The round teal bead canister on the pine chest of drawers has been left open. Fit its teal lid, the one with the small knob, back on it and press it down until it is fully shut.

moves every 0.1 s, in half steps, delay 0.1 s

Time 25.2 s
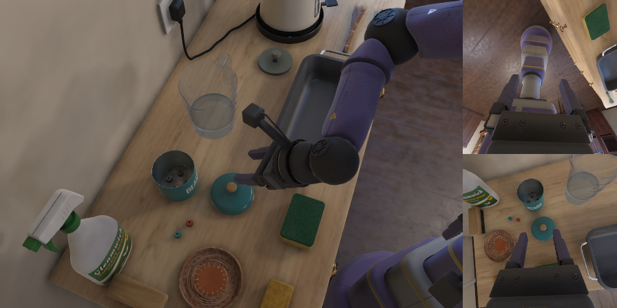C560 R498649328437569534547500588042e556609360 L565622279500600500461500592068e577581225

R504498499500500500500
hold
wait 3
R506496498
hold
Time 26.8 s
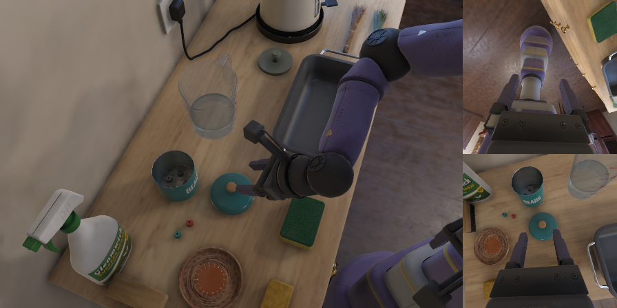C560 R498661328437570534547500588042e556621360 L565635279500600500461500592068e577596226

R504536499e497542497 L504538500e498548501
R504536499e497542497 L504538500e496548501
R504532499e495540498 L504532499e496544501
R502518499e496530500 L504520499e496534501
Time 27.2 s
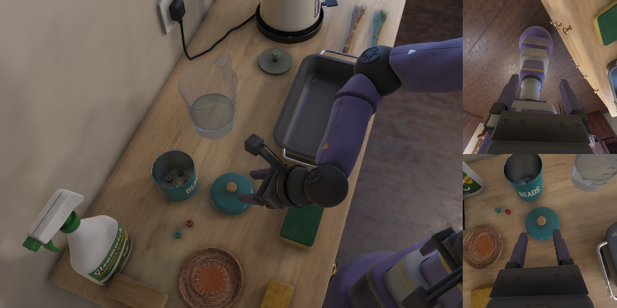C560 R498670328437570534547500588042e556630360 L565643279500600500461500592068e576606226

Le498518501
hold
R504498500 L504498499
hold
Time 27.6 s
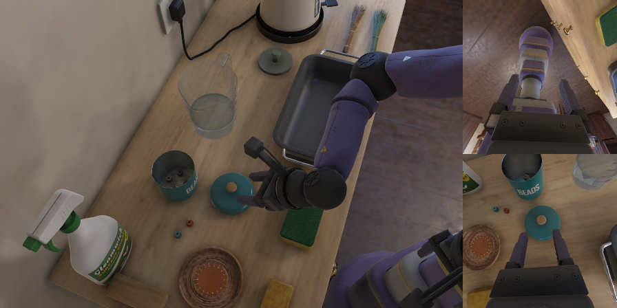C560 R498670328437570534547500588042e556631361 L565644279500600500461500592068e576608226

hold
R492510507 L502500499
R481522516
R475528519
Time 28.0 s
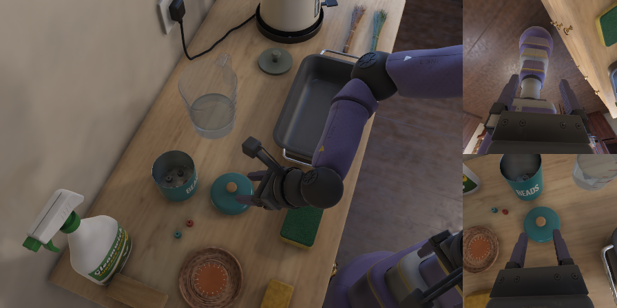C560 R495673330437570534547500588042e556631361 L565644279500600500461500592068e576608226

R474530517501500502492
R479524513
R487518510
R493510505
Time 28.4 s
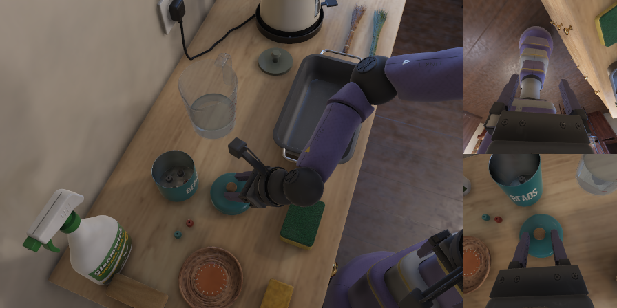C560 R490679333436569534548500588034e556632359 L565644279500600500461500592068e576608226

R496504501
hold
hold
R504498499500500500466
hold
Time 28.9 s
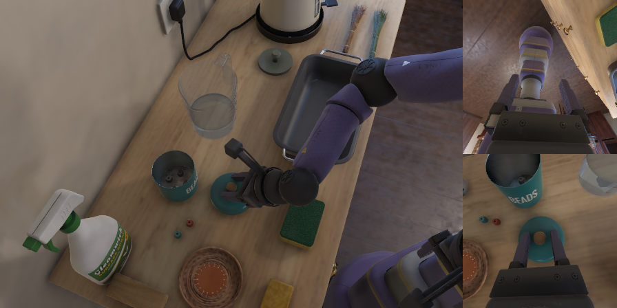C560 R489680334436569534547500588034e556633358 L565644279500600500461500592068e576608226

hold
hold
hold
hold
R502474499500498500500
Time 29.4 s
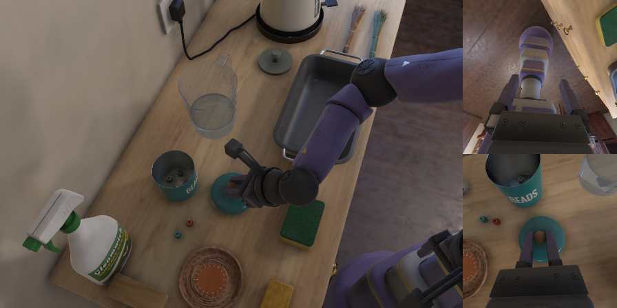C560 R489680334436569534547500588020e556633358 L565644279500600500461500592068e576608226

R500448500500494500500
R493422503500490500500
R481408506500488500500
R463418509500484500500
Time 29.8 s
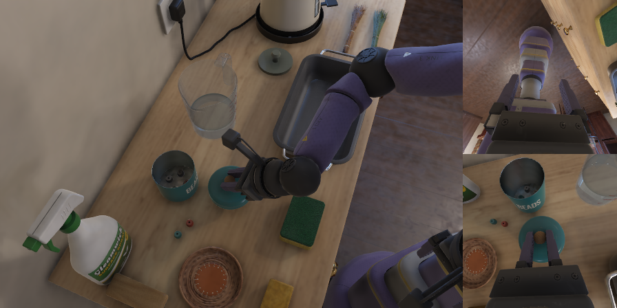C560 R488670334435569531543500590020e555628362 L565644279500600500461500592068e576608226

R451440511500480500500
R451468511501482502500
R461488511501486502500
R481496506501492502500
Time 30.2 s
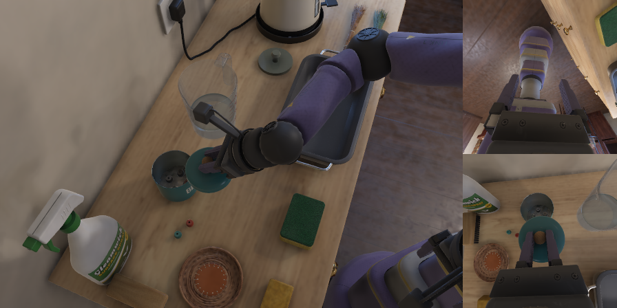C560 R477657337432570522530500595020e552621364 L565644279500600500461500592068e576608226

hold
hold
R504498499500500500500
hold
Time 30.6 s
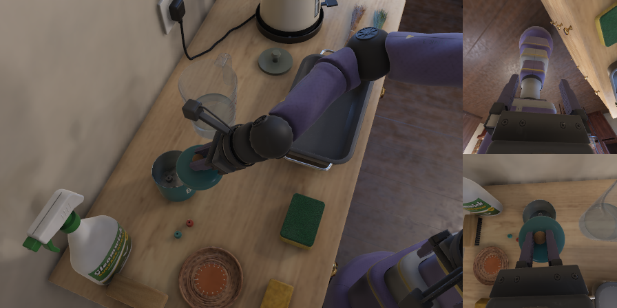C560 R475657337431569520528500596020e551621364 L565644279500600500461500592068e576608226

R500500500501500502500
R486504503503500514500
R473508507506500526500
R469514508508500529500
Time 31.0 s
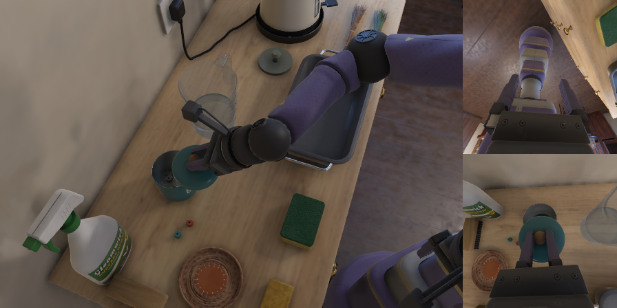C560 R471658338425562522528500596020e552623362 L565644279500600500461500592068e576608226

R469516508508500529500
R474514506506498519500
R482510503
R488504503
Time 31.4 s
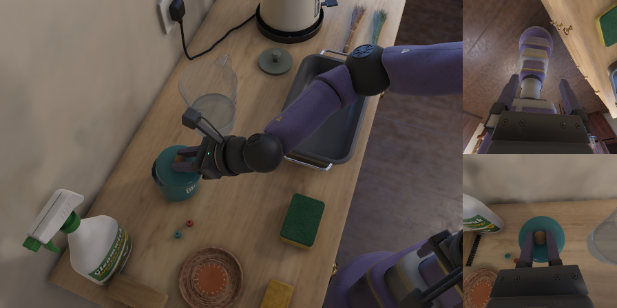C560 R465662339417550523527500596020e551626359 L565644279500600500461500592068e576608226

R493502503
R494500502
R494496500
R496496500497500493500
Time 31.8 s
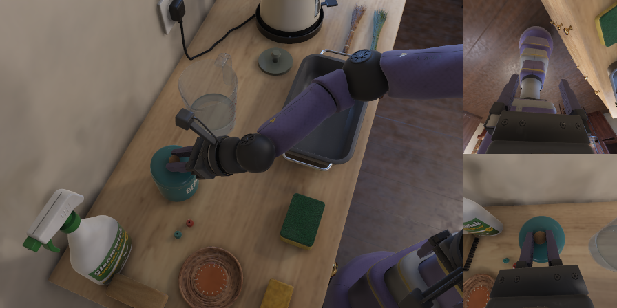C560 R462662340417550523527500596020e550627357 L565644279500600500461500592068e576608226

R496500501496500484500
R494502502495500478500
R496504501495500476500
R498508501496500480500
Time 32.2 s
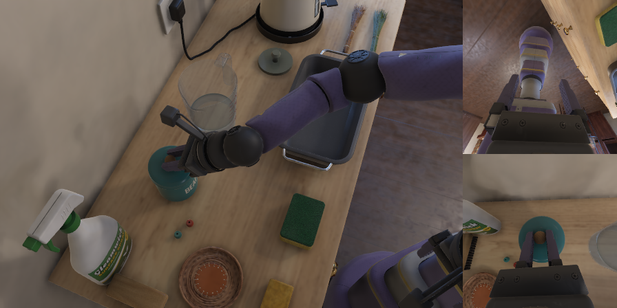C560 R461663341424562521527500596020e548625355 L565644279500600500461500592068e576608226

R500510500496500484500
R504504499496500491500
hold
hold
